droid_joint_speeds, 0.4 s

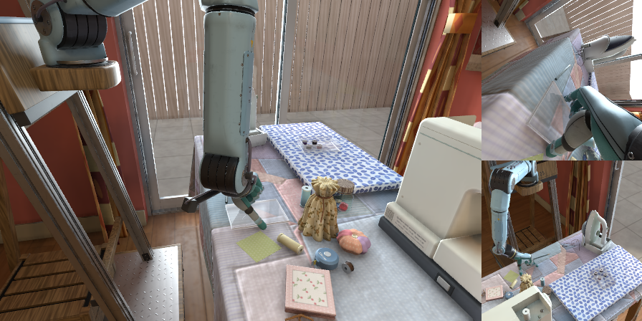R joints 41 68 -10 109 -102 -56 -43, 596 -309 9, 51 0 -86, 0 100 0, 66, tips 11 -7 124, 14 103 124, 6 44 68, -10 41 60, -22 41 54. Torso joints 740. Camera 437 -851 431, 20 87 -44, 98 -21 1

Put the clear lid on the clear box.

[0.00, -0.02, -0.01, 0.01, -0.01, -0.01, 0.01, 0.48, 0.000, 0.000, 0.000, 0.000, 0.000, 0.000, 0.000, 0.000, 0.000, 0.000, 0.000, 0.000, 0.000, 0.000, 0.000, 0.000]
